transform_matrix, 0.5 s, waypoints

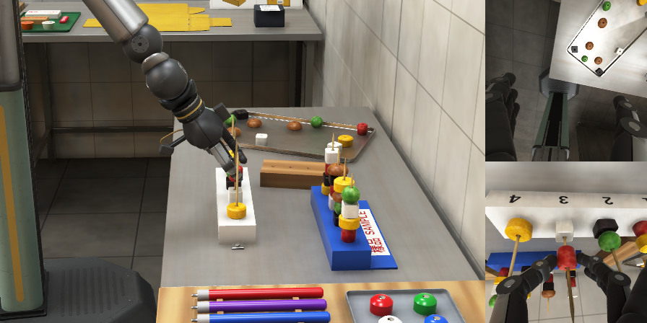R 383 -710 108, 55 2 -83, 1 100 3, 23, tips 0 -20 144, 23 106 126, 0 20 147, -23 33 146. L 483 -54 404, 0 0 -100, 0 -100 0, 126, tips 0 76 145, 23 -74 147, 0 -74 147, -23 -74 147. Base. Camera 111 -2166 717, 18 91 -37, 98 -19 0
right matrix: -0.833 0.011 0.553 0.383 0.025 1.000 0.017 -0.710 -0.552 0.028 -0.833 0.108; gripper: 0.023; thumb: 0.000 -0.020 0.144; index: 0.023 0.106 0.126; middle: 0.000 0.020 0.147; ring: -0.023 0.033 0.146
left matrix: 1.000 0.000 -0.002 0.483 0.000 -1.000 0.002 -0.054 -0.002 -0.002 -1.000 0.404; gripper: 0.126; thumb: 0.000 0.076 0.145; index: 0.023 -0.074 0.147; middle: 0.000 -0.074 0.147; ring: -0.023 -0.074 0.147
base: 0.000 0.000 0.000

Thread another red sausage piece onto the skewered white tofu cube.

right matrix: -0.833 0.012 0.552 0.382 0.025 1.000 0.016 -0.709 -0.552 0.027 -0.833 0.088; gripper: 0.008; thumb: 0.000 -0.018 0.143; middle: 0.000 0.017 0.146; ring: -0.023 0.033 0.147
left matrix: 1.000 0.000 -0.002 0.483 0.000 -1.000 0.003 -0.055 -0.002 -0.003 -1.000 0.404
